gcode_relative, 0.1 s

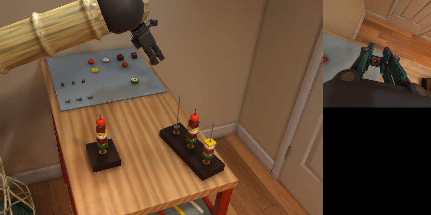R 847 79 147, 52 2 -86, 3 -100 0, 26. Base. Camera 305 -1060 803, 37 72 -59, 90 -42 5

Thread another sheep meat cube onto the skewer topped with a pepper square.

G91 G1 X-1.7 Y-23.1 Z6.7 A-0.2 B-0.2 C0.5 S22.6
